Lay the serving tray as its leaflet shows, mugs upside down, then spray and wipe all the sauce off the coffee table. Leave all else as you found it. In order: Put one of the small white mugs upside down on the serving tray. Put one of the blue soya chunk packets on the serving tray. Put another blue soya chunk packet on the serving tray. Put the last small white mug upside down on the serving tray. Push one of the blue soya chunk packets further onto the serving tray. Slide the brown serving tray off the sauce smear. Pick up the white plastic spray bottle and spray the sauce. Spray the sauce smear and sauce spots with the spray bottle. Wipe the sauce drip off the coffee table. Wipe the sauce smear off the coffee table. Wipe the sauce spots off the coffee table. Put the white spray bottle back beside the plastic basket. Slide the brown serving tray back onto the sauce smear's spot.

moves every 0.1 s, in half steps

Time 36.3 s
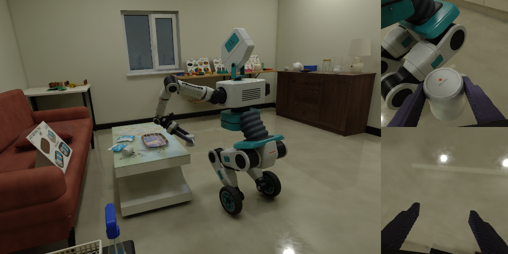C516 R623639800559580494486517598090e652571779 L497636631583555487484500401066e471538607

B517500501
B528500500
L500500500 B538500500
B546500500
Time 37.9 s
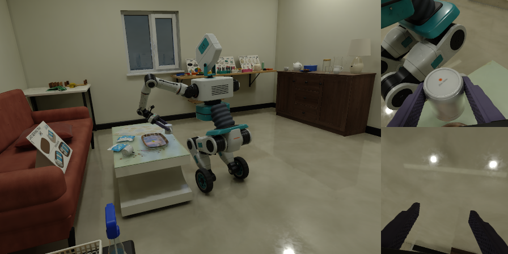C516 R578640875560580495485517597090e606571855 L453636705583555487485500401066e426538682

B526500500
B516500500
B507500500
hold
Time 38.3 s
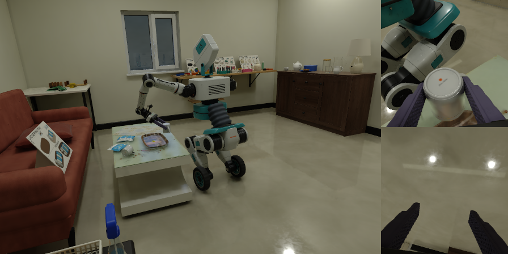C516 R573640883560580495485517597090e602571862 L448636713583555487485500401066e422538689

hold
hold
hold
L481506492
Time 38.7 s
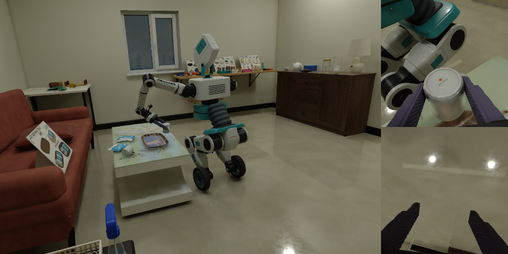C516 R573639883560580495485517597090e602571862 L448636713583555488485500401066e422538689

L461514483
L443522474
L430528468
L422532465
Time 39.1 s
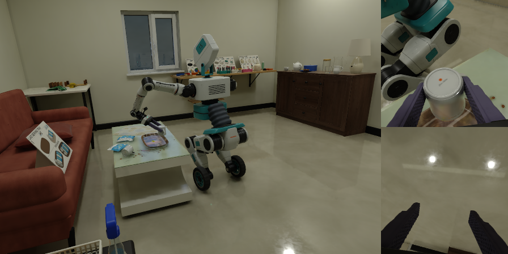C516 R573639883560580495485517597090e602571862 L436640708583555488485501401066e420546689

L421532464
L422530465
L426530467
L441524473
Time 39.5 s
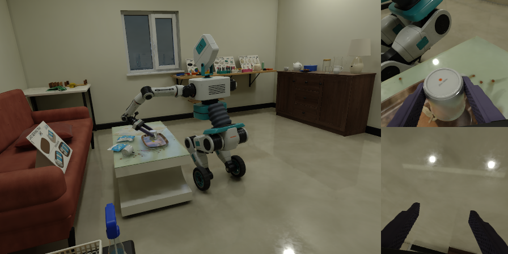C516 R573639883560580495485517597090e602571862 L419647701583554488485501401066e417562688

L460516481
L478508490497502501500
hold
hold
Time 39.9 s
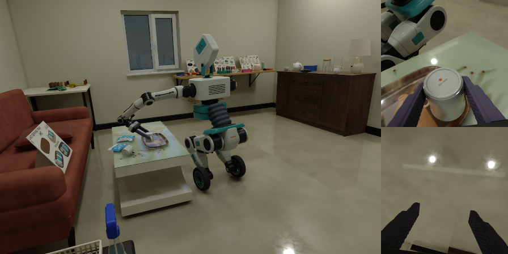C516 R573639883560580495485517597090e602571862 L414649698583554487485500401066e417571688

hold
L508512503
L517526507
L519532508
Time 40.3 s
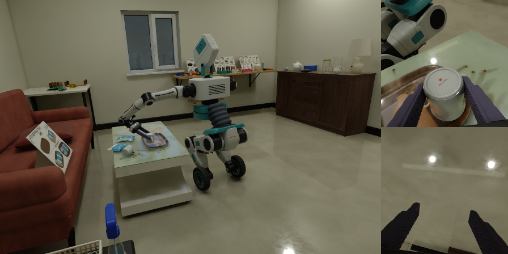C516 R573639883560580495485517597090e602571862 L416652699583554487484500401066e417571688

L516530508502500501500
L511526505
L508522503
L503518502
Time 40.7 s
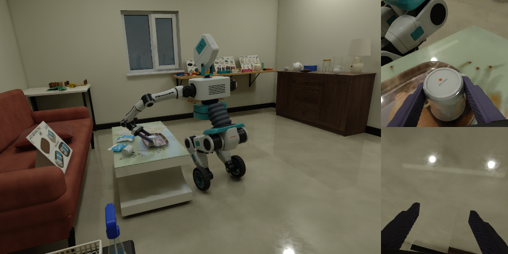C516 R573639883560580495485517597090e602571862 L418658700583555487485500401066e418574688

L503514502500500500511
L502510501
hold
L498504499
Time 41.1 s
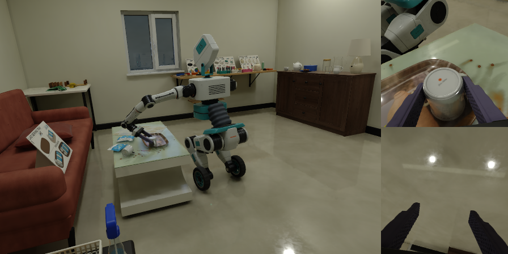C516 R573640883560580495485517597090e602571862 L419660701583555487485500401077e418576688

hold
L500500500
hold
hold
L487478501
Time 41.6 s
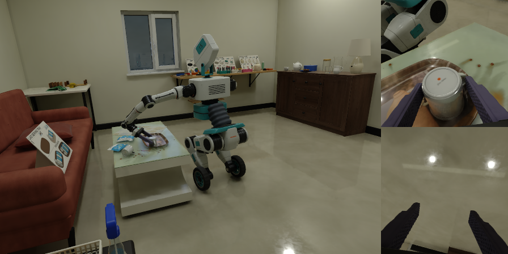C516 R573639883560580495485517597090e602571862 L419660700583555487484500401077e418576688

L476454503500500500540
L468440505502504501540
L469440503504510501540
L477456499509520504540
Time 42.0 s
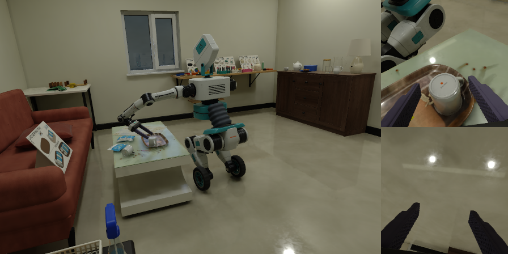C516 R573639883560580495485517597090e602571862 L412648701581556484479503402098e417572689

L487476494513528506540
L490486493514532507519
L489490495516534508500
L488492497516534508500
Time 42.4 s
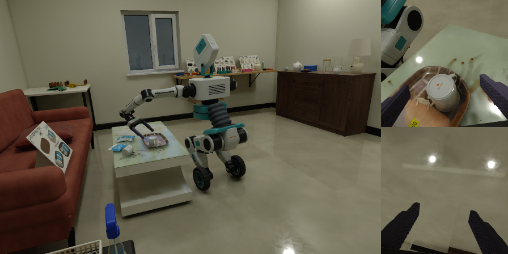C516 R573639883560580495485517597090e602571862 L410645700572563472455512411127e417564688

L486492496513532509500
L484492494513532509500
L482494495516532508500
L476496496516532508500
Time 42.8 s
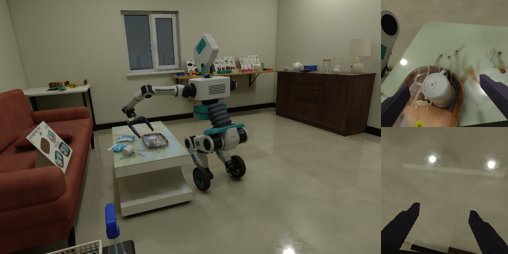C516 R573639883560580495485517597090e602571862 L406644699561570464437517425127e418557687

L472498496514532507500
L469500496514534507500
L466500497516534508500
L462502496515532510500
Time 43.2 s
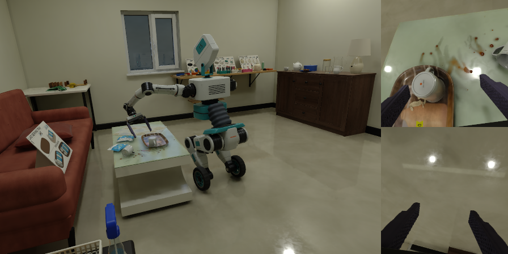C516 R573639883560580495485517597090e602571862 L399643698545579458417520448127e419552687

L456504497515532510500
L452506497514532507500
L449506497514532507500
L445508497515534510500
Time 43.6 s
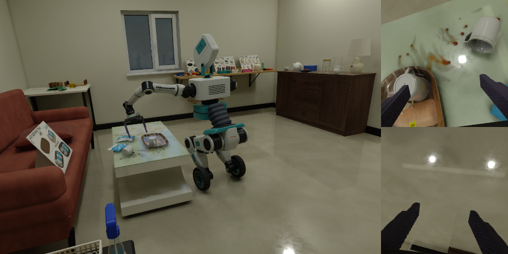C516 R573639883560580495485517597090e602571862 L388645698530586458406520473127e420550687

L440510496515534510500
L439512498516532508500
L436514498516532508500
L432514498515534510500
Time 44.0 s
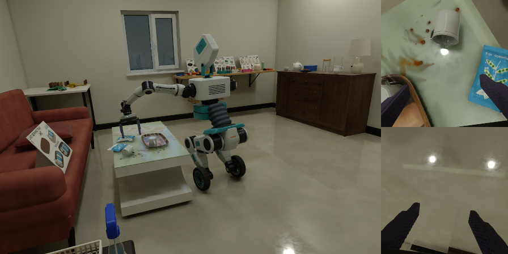C516 R573639883560580495485517597090e602571862 L374647697515592464401515499127e420550686

L429514498515534510500
L426516499515532510500
L423516500515532510500
L423518500515534510500
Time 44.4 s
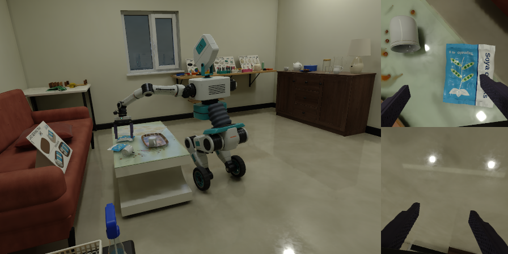C516 R573639883560580495485517597090e602571862 L358651697501596473404508525127e419554686

L425516501513532509500
L438514500512526508500
L455510499508518506500
L477504499504510505500
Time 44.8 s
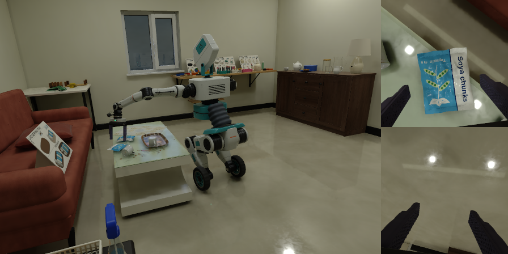C516 R573639883560580495485517597090e602571862 L347653697493598480409502541127e418561687

L492502502
hold
hold
L503518502
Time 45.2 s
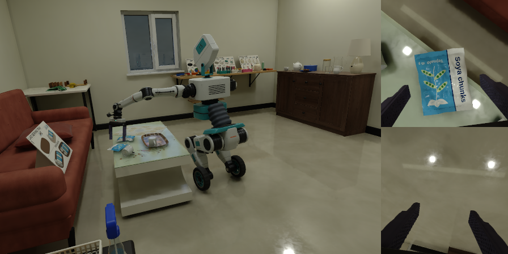C516 R573639883560580495485517597090e602571862 L346654697491598481410500543127e418561687

L505536503500498500500
L506546502
L504542501
L504538498
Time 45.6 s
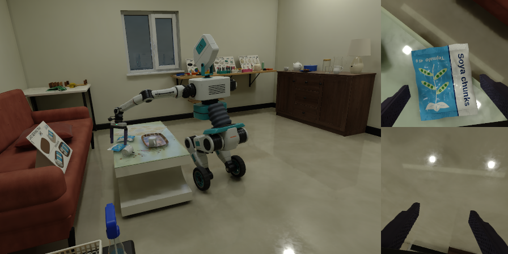C516 R573639883560580495485517597090e602571862 L347663698492598481409500542127e417565688

L499534497
L498528496
L498524496500500500461
L498514496
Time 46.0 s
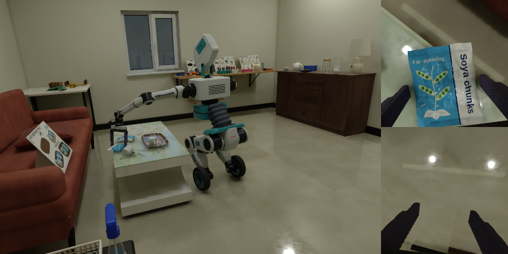C516 R573639883560580495485517597090e602571862 L347669697492598481409501542127e417570689

hold
L498500499
hold
L500502500
